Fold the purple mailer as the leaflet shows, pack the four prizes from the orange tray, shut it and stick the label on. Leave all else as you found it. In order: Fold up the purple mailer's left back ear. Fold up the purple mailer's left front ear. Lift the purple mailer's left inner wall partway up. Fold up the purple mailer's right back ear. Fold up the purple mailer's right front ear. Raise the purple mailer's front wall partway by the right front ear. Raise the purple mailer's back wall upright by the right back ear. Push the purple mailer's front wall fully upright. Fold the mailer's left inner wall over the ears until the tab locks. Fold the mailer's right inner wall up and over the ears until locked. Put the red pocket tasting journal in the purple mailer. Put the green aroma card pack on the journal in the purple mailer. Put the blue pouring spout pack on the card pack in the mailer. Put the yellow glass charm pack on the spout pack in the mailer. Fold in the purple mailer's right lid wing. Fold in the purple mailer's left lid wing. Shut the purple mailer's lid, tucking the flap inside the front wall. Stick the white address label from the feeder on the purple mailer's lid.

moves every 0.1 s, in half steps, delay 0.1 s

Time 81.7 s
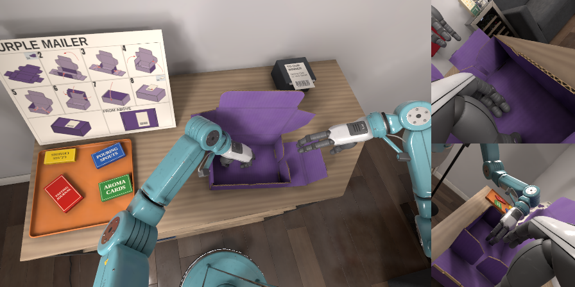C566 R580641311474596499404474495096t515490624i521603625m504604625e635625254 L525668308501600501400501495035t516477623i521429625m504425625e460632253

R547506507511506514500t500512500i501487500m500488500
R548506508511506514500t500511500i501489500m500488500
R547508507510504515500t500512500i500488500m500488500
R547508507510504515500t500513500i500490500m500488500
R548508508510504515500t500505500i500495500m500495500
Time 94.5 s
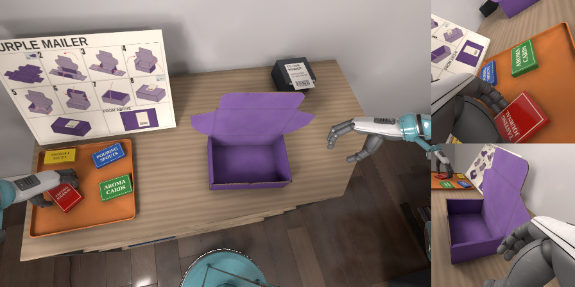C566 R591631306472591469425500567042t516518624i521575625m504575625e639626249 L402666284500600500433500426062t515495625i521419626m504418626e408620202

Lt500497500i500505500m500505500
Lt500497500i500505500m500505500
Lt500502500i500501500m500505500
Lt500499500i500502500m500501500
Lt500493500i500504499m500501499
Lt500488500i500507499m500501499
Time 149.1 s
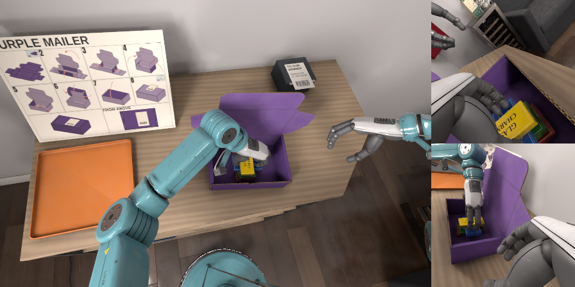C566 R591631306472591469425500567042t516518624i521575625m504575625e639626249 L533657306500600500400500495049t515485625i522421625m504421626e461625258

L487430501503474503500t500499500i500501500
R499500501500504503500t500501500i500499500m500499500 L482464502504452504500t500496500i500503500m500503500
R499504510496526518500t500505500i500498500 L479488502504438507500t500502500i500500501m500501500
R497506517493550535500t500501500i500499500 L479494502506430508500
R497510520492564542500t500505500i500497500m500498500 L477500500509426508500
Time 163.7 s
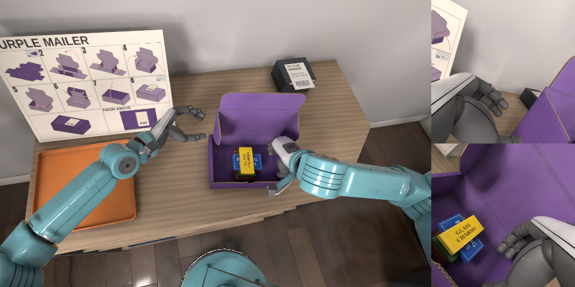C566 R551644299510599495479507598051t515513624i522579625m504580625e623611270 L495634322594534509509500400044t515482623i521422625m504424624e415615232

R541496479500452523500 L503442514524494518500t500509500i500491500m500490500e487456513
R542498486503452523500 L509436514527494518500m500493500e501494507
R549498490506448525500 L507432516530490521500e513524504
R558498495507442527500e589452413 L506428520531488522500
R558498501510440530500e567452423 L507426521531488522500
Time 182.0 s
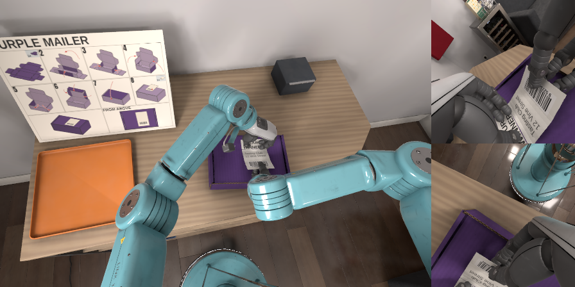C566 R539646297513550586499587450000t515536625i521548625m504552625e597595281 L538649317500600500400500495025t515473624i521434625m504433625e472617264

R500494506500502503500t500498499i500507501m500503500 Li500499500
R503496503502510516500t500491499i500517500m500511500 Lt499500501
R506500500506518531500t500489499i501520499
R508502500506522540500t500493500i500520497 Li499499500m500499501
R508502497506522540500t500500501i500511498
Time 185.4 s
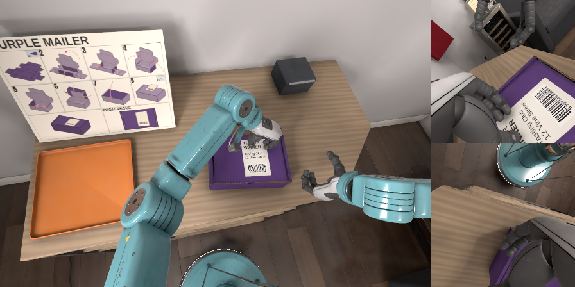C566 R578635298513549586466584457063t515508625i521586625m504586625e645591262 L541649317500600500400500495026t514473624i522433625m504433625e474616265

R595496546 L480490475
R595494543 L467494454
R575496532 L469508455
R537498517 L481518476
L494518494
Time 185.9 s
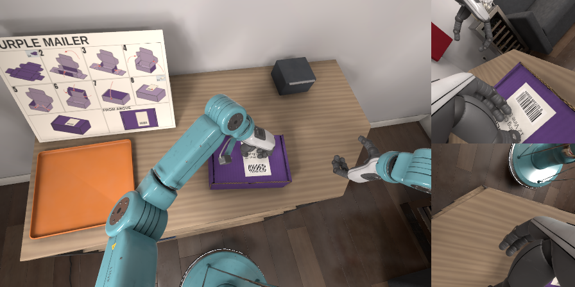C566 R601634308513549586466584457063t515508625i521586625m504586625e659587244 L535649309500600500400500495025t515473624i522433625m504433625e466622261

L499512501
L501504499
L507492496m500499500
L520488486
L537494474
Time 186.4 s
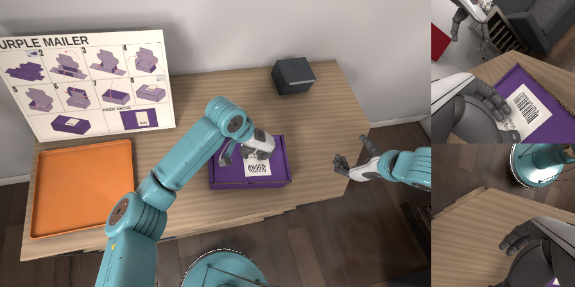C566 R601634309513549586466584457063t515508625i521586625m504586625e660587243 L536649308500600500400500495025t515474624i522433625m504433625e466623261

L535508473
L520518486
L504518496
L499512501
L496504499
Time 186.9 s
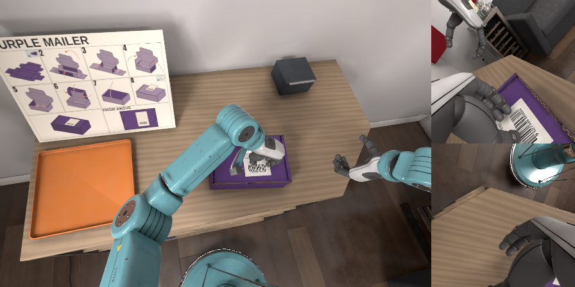C566 R601634308513549586466584457063t515508625i521586625m504586625e660587243 L541650304500600500400500495026t515474624i522433625m504433625e468624260

L493492496
L480488486m500501500
L466494472
L467508473
L483518486
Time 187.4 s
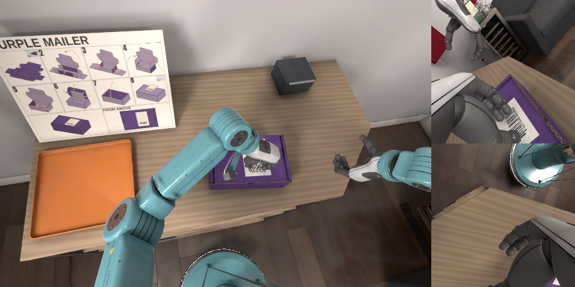C566 R601634309513549586466584457063t515508625i521586625m504586625e660587243 L536649300500600500400500495025t515474624i522433625m504433625e464626258

L497516497
L500512500
L499494499t500506500i499493500m500492500
L497462500t500513500i499486500m500486500
L475438497500492497500t500514500i499486500m500485500
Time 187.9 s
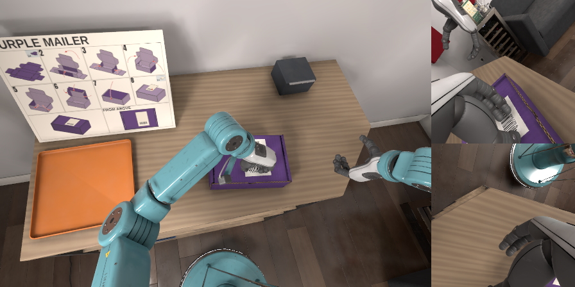C566 R601634309513549586466584457063t515508625i521586625m504586625e660587243 L535649299500600500400500495031t515476624i521430625m504430625e462627257

L433442491503478494500t500508500i500493500m500492500
L398458484503464491500m500498500
L380466480503460489500
L374468480504458487500
L374470480503458489500
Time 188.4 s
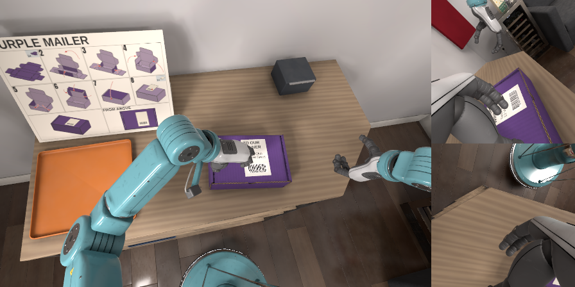C566 R601634309513549586466584457063t515508625i521586625m504586625e660587243 L513636296507600504405508470052t515487624i521420625m504420625e445628251

L374470480503458489500
L374470480503458489500
L401476484503466491500
L452488492
hold
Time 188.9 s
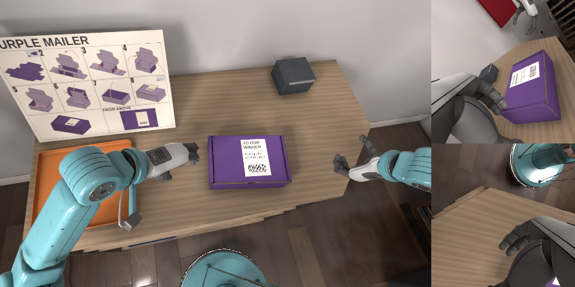C566 R601634308513549586466584457063t515508625i521586625m504586625e660587243 L484628291514598511422518440052t515487624i521420625m504420625e421627229

hold
hold
hold
hold
hold
R499500499
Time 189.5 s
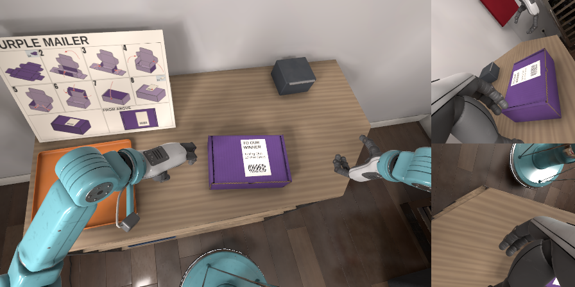C566 R601634309513549586466584457063t515508625i521586625m504586625e660587243 L484628291514598510422517440052t515487624i521420625m504420625e420626228

hold
hold
hold
hold
hold
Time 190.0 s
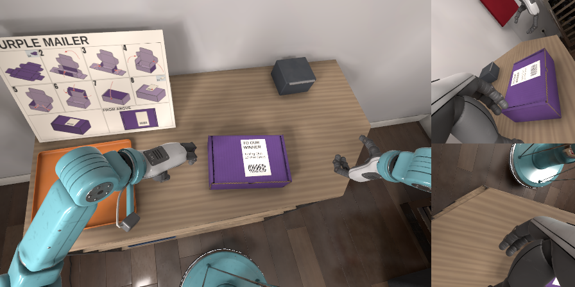C566 R601634308513549586466584457063t515508625i521586625m504586625e660587243 L484629291514598510422517440052t515487624i521420625m504420625e420626228

hold
hold
hold
hold
hold
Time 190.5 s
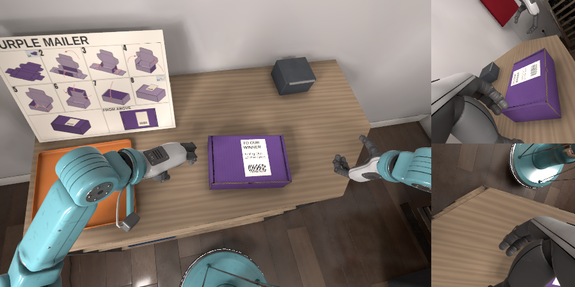C566 R601634308513549586466584457063t515508625i521586625m504586625e660587243 L484629291514598510422517440052t515487624i521420625m504420625e420626228

done
